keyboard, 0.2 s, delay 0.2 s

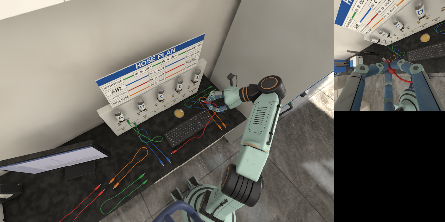R 209 613 373, -69 69 21, 66 72 -21, 9, tips 0 -11 143, 12 5 144, -13 5 144. Base. Camera 1216, 1 89 46, 100 -1 0

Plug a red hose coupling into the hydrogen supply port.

> a2 r12 w1 e1 x9
